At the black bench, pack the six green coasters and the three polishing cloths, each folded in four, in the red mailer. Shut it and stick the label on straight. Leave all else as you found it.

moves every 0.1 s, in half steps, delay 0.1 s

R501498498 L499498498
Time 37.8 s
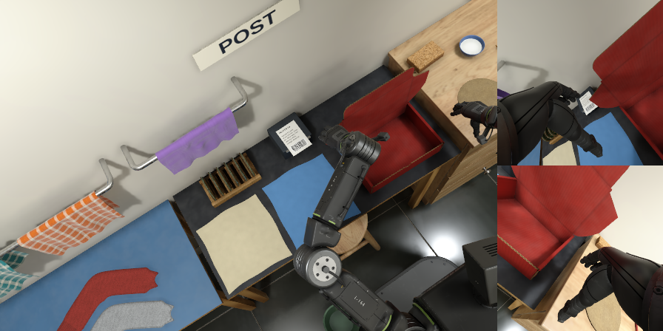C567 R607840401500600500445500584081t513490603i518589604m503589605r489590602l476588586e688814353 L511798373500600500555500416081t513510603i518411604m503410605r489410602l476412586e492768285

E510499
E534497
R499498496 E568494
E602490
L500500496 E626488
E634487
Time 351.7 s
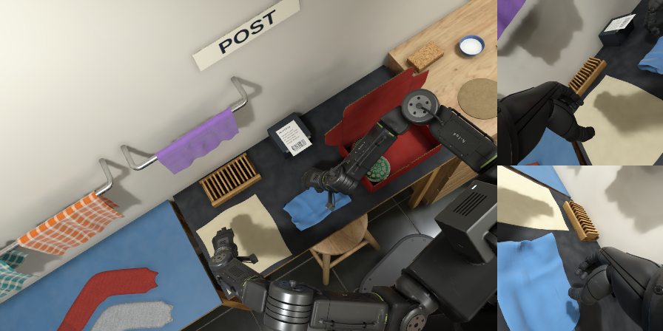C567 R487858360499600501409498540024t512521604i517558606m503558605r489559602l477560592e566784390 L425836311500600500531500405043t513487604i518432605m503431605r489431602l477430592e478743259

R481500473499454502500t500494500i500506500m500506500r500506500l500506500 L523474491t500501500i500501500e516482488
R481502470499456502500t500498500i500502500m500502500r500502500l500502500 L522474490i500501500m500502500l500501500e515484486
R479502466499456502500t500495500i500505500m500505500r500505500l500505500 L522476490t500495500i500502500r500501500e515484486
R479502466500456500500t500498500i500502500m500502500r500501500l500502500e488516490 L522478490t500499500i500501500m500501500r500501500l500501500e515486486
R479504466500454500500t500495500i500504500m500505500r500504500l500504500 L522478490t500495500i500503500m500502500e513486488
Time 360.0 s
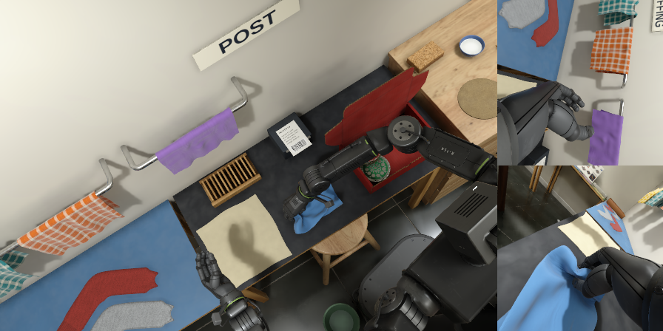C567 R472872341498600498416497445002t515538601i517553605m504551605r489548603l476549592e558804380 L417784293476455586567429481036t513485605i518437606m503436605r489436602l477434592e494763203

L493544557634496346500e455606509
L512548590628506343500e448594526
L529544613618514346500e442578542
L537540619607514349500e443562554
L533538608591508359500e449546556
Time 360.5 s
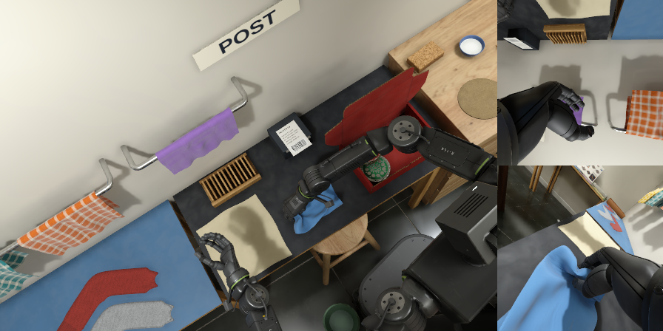C567 R472872341498600498416497445002t515538601i517553605m504551605r489548603l476549592e558804380 L414793304413465534484454413036t513485605i518437606m503436605r489436602l477434592e485785205

L520544586571498369500e453532554
Re495504496 L506554561551488380500e462518549
L494568537533478388500e468510543
Re497504497 L491578519518472394500e473500540
L496586507508472399500e477496536
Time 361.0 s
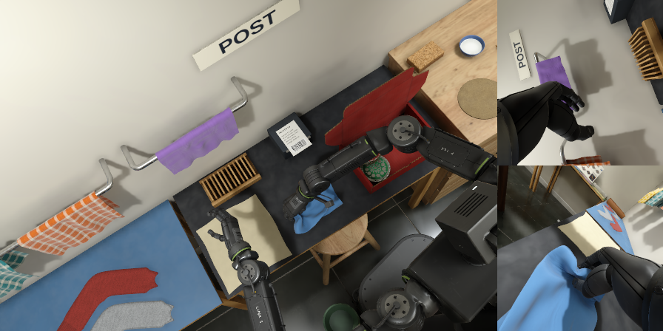C567 R472872341498600498416497445002t515538601i518553605m504551605r489548603l476549592e557804380 L417806321413540530480528406036t513485605i518437606m503436605r489436602l477434592e475792217

L507582504503474402500e478492534
Re498502496 L521574503499478406500e482490532
L534560503496482410500e481488531
Re500504497 L543546505498486414500e485486529
Re500506497 L549530508498490419500e486484528
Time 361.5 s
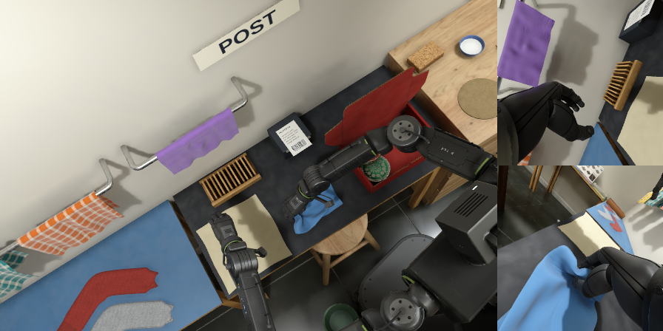C567 R472872341498600498416497445002t515538601i518553605m504551605r489548603l476549592e557803380 L420825322458589518521529407036t513485605i518437606m503436605r489436602l477434592e471790224

L550516509500492423500e489484525
Re500506497 L552500510501496429500e489482525
L550490512504498435500e492482522
L548480512506498441500e492482522
L542474513506500447500e493480520
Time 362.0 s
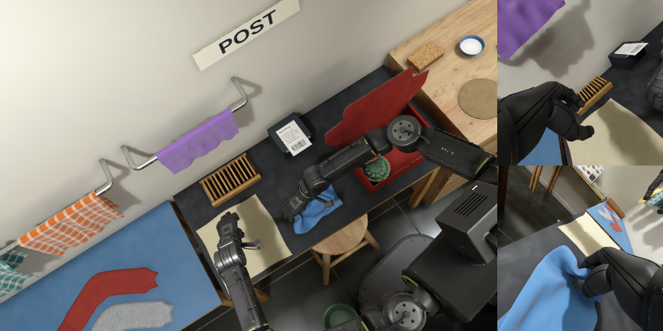C567 R472872341498600498416497445002t515538601i518553605m504551605r489548603l476549592e557804380 L432829324511598517538511408036t513485605i518437606m503436605r489436602l477434592e469786229

L538470511505500454500e495486515
L532468512507502461500e495486515
L528468508508502467500e495486515
L522472508506502471500
L516476506506502478500
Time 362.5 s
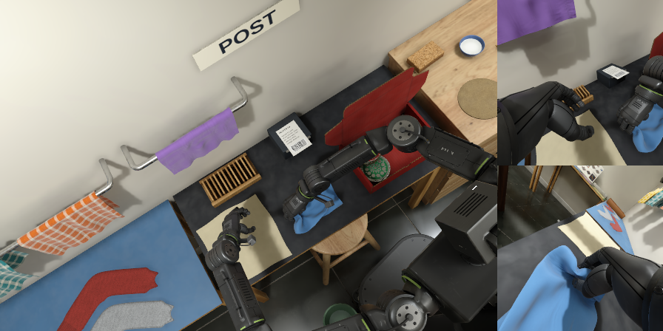C567 R472872341498600498416497445002t515538601i518553605m504551605r489548603l476549592e557804380 L440823326543588521540502409036t513485605i518437606m503436605r489436602l477434592e468783232

L513482506503502484500
L509488502
hold
hold
hold
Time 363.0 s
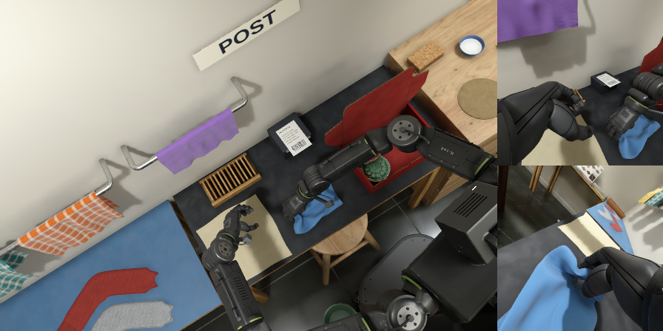C567 R472872341498600498416497445002t515538601i518553605m504551605r489548603l476549592e557804380 L443819327553582522539500408036t513485605i518437606m503436605r489436602l477434592e467782233

R506494502 L503500503
R509480502 L503502505
R512460505501498498500 L503502508501500498500
R515444505 L505502510
R522436508500496500500 L508504509501502496500
R526432509500494500500 L508504509502504494500
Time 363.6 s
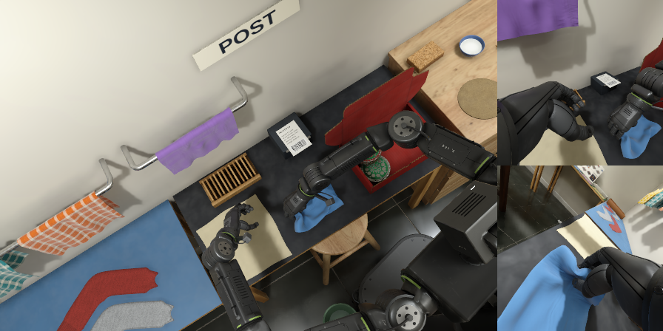C567 R473867342498600499417498445002t515538601i518553605m504551605r489547602l476549592e559800382 L443820329553582523539500408036t513485605i518437606m503436605r489436602l477434592e467782233

R531432513500494500500 L508506509502506494500
R535434512501492498500 L506506511502506494500
R533432510500492500500 L506506511502506494500
R535432509500492500500e524462524 L508506512502504494500e497504513
R533432510498488499500e524466521 L509508514502504491500e492498525
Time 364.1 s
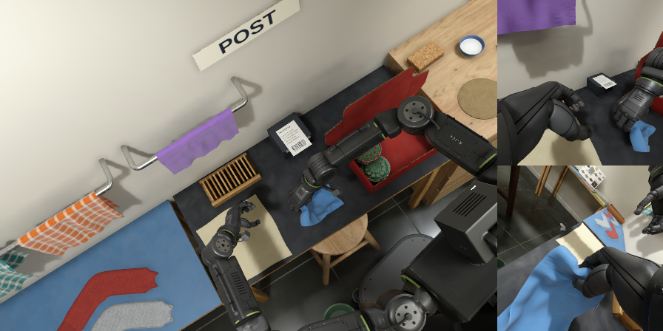C567 R479853344498600499419498441002t515538601i518553605m504551605r489547602l476549592e564792389 L444821331558579522536499407036t513485605i518437606m503436605r489436602l477434592e466783236

R535432509500484497500 L511510518502506491500e493504523
R535434509500482497500 L511512520502506491500e492508528
R533432510501482498500 L514514523502508491500e492508530
R533434510501480498500 L516516524502508491500e492514530
R533430510500480500500 L515514526502508491500
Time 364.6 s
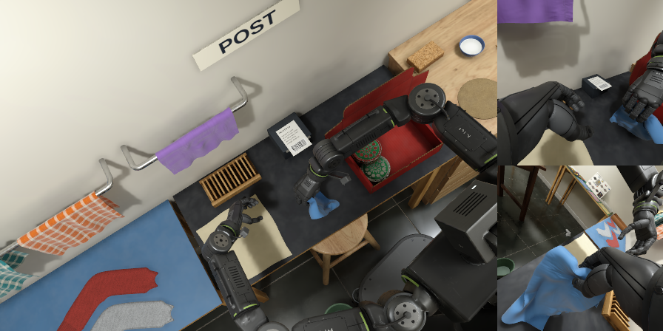C567 R486838346499600499426499433002t515538601i518553605m504551605r489547602l476549592e570784393 L446824335564574520532499405036t513485605i518437606m503436605r489436602l477434592e465784241

R532430506500480500500 L516516527504506490500
R529432506500480500500 L517516526504506490500
R524430503501480498500 L520516525504506490500
R523430501500478497500 L520516525505508491500e494526532
R518428500500474497500e497492495 L520516525504508490500e497534531
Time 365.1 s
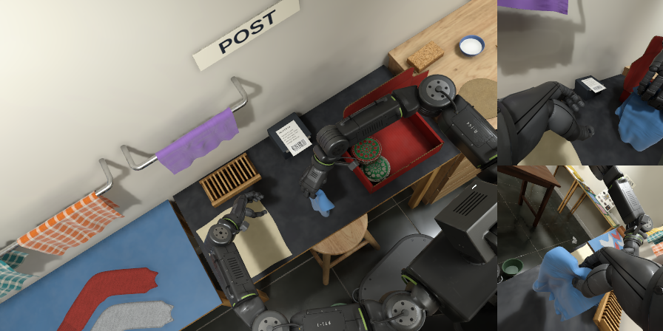C567 R492824348499600500437499422001t515538601i518553605m504551605r489547602l476549592e574780395 L449827340570569518526499403036t513485605i518437606m503436605r489436602l477434592e463787247

R517428499501470498500e489480488 L522516524504508490500e497538531
R513428498501470498500e485474484 L523516525503508487500e498538533
R514428496501470498500e484470481 L524516524505508488500e498538536
R511432496500472500500e483466480 L523514522504508490500e498534533
R511440496500474500500e489462480 L521512521504508490500e501530530
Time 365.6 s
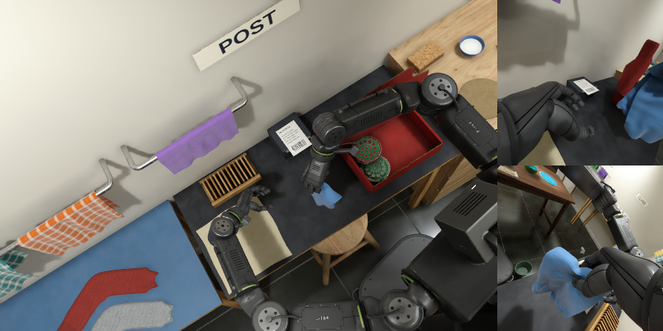C567 R495808348500600501454501411001t516538601i517553605m504551604r489547602l476549592e573775393 L454831346577562515520499402036t513485605i518437606m503436605r489436602l477434592e463794254

R510452498500480500500e490464481 L518510516502506491500e502524525
R510462498501484498500e492472485 L515508513502504494500e499520520
Re494484489 Le501514514
R506488500
hold
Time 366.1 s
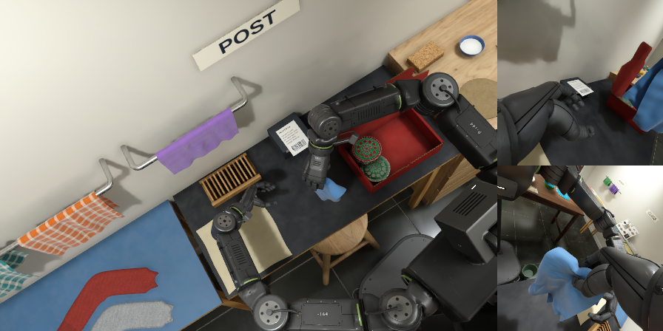C567 R496798348500600501468501405001t516538601i517553605m504551604r489547602l476549592e571768390 L457833349581557513515500401036t513485605i518437606m503436605r489436602l477434592e463799258

R503498500
hold
hold
hold
hold
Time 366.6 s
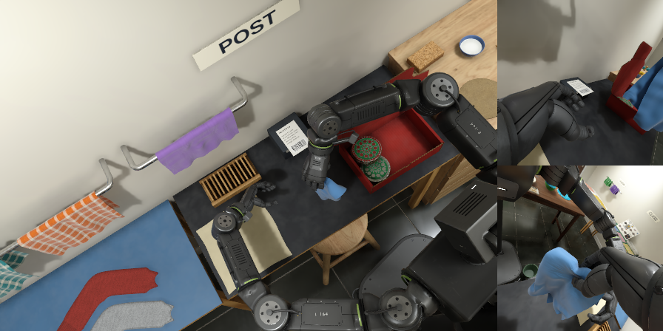C567 R496798348501600501468501405001t516538601i517553605m504551604r489547602l476549592e571767390 L457833349581557513515500401036t513485605i518437606m503436605r489436602l477434592e463800258

hold
hold
hold
hold
hold
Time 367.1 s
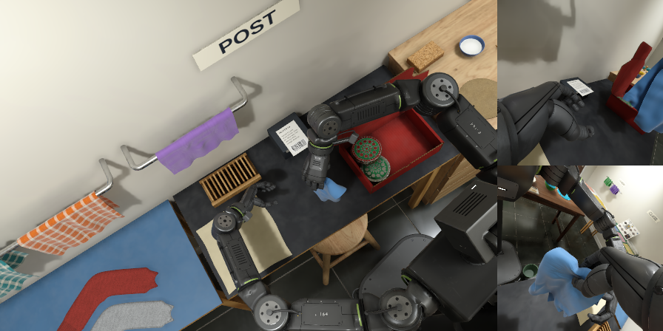C567 R496798348501600501468501405001t516538601i517553605m504551604r489547602l476549592e571767390 L457833349581557513515500401036t513485605i518437606m503436605r489436602l477434592e463800258

hold
hold
hold
hold
hold
hold
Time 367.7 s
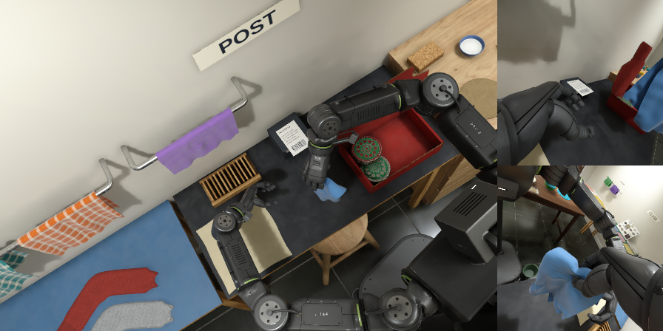C567 R496798348501600501468501405001t516538601i517553605m504551604r489547602l476549592e571767390 L457833349581557513515500401036t513485605i518437606m503436605r489436602l477434592e463800258

hold
hold
hold
hold
hold
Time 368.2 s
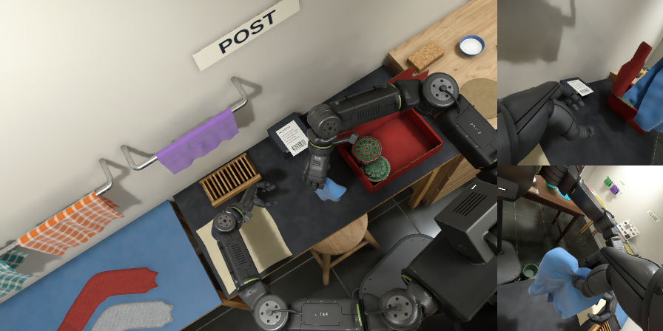C567 R496798348501600501468501405001t516538601i517553605m504551604r489547602l476549592e571767390 L457833349581557513515500401036t513485605i518437606m503436605r489436602l477434592e463800258

R507498498 L510494504500506500500
R513500498 L519488509500510497500
R518498494 L527482515500516497500e502510531
R524500494 L534480519500518497500
R525498493 L537478521500520497500
R526498491 L538476523498522496500
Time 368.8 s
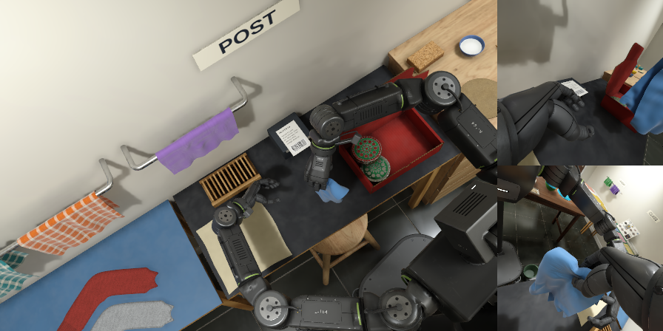C567 R498798347501600501468501405001t516538601i517553605m504551604r489547602l476549592e573767391 L460831351582556506508500400036t513485605i518437606m503436605r489436602l477434592e463800261

R526498491 L541476523498522496500
R525498493 L543476524498522496500
R524500494 L546480524501522496500
R522498493 L548482521501522496500t500499500i500501500r500501500l500501500
R521498494 L552484516500522497500m500501500
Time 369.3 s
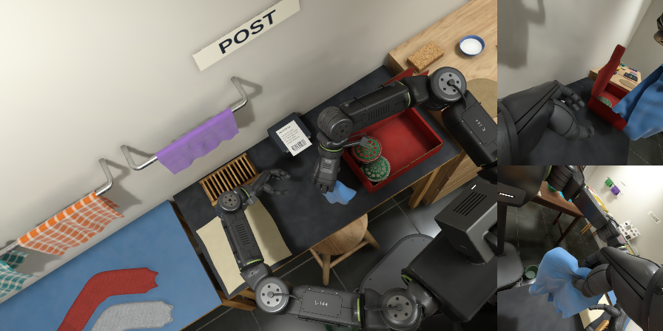C567 R503798345500600501468501405001t516538601i517553605m504551604r489547602l476549592e576767393 L469826355584554492491499400036t513485605i518437606m503436605r489436602l477434592e464800270

R518498494 L557486510500522497500m500501500
R515498495 L564486505500520497500
R515498495 L565488504500520497500e504494514
R514498496 L562490501500518497500
R514500496e506496502 L557490502500516497500t500499500
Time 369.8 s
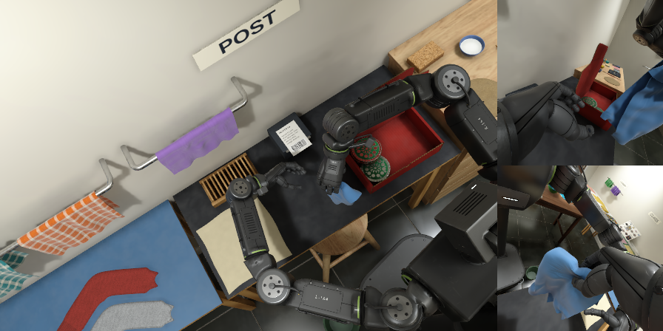C567 R506798344501600501468501405001t516538601i517553605m504551604r489547602l476549592e578767394 L481824357583552479476500403034t513484605i518438606m503437605r489437602l477435592e465800275

R510500498e506496502 L547492501500514497500
R508500497 L534494500500510497500
L521496500
hold
hold
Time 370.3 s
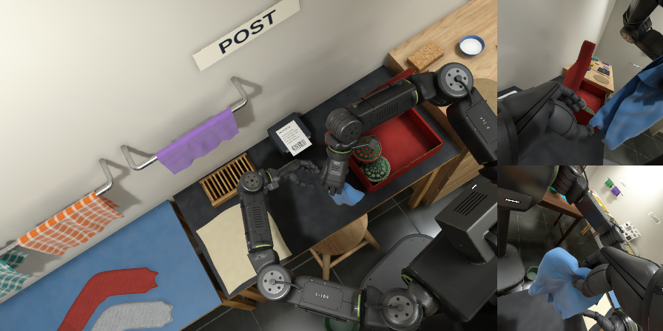C567 R508798343500600501468501405001t516538601i517553605m504551604r489547602l476549592e579766395 L490822357582550471466500406034t513484605i518438606m503437605r489437602l477435592e465799277

hold
hold
hold
hold
hold
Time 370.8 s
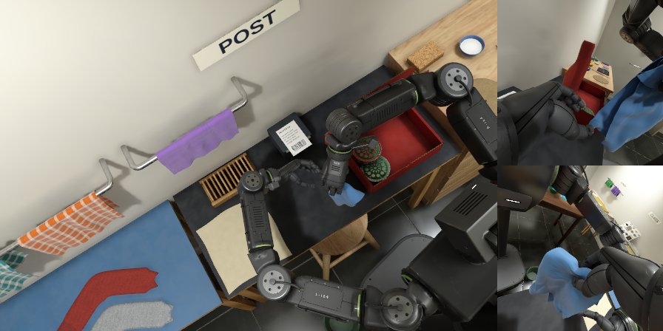C567 R508798343501600501468501405001t516538601i517553605m504551604r489547602l476549592e579766395 L490822357582550471466500406034t513484605i518438606m503437605r489437602l477435592e465799277

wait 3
L508500497i500501500m500501500r500501500l500501500
L512502495t500498500i500502500m500502500r500502500l500502500
L521506491t500495499i500503499
L525508490t500498500i500502500m500502500r500502500
L526510488t500497500i500502500l500502500
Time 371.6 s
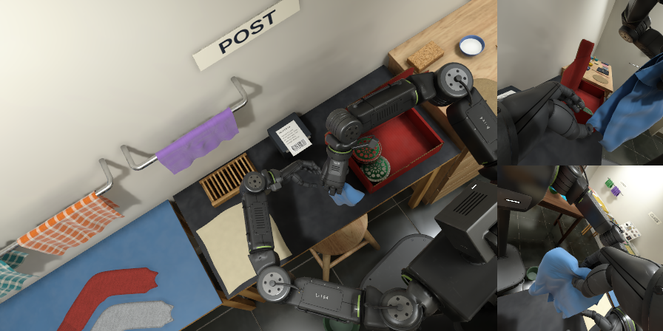C567 R508798343501600501468501405001t516538601i517553605m504551604r489547602l476549592e579766395 L492823357582550471466500406029t513481604i518440605m503439605r490439602l477437592e465800276

L528510490t500492498i500505499m500502499r500502500l500503500
L528510490t500499500i500501500m500501500
L528508490t500495499i500503500m500502500r500502500
L522506490t500503501i500499501
L517504493
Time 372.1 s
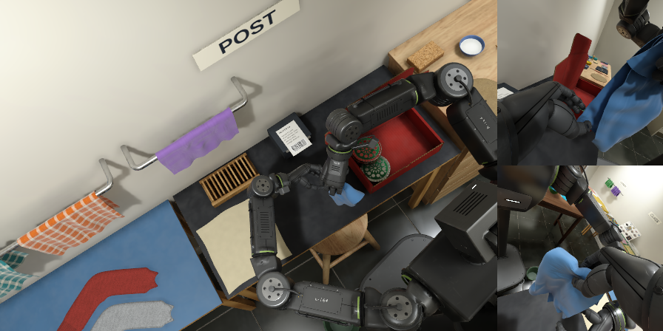C567 R508798343501600501468501405001t516538601i517553605m504551604r489547602l476549592e579766395 L497825354582550471467500406021t513476604i518444605m503442605r490441602l477440592e464801273

hold
hold
L504500498
Lt500496500i500506499m500504500r500505500l500505500
hold
Lt500496500i500505500m500504500r500506500l500505500
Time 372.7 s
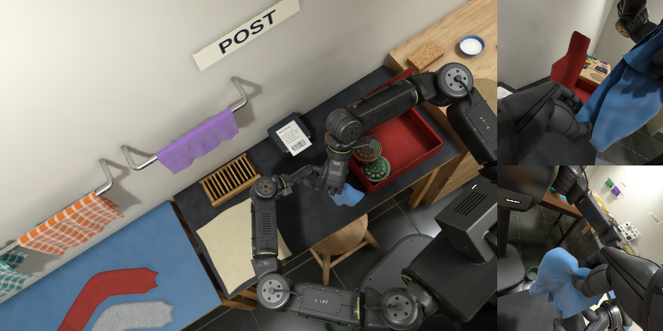C567 R508798343501600501468501405001t516538601i517553605m504551604r489547602l476549592e579766395 L499826354582550471466500406019t513477604i518446605m503444605r490444602l477442592e464802271

Lt500496500m500504500r500503500l500504500
Lt500496499i500501500m500501500
Lt500499500m500501500
Lt500496499i500503499m500501500r500504500l500504500
L503498500t501491497i500506498m500503499r500505500l500505500
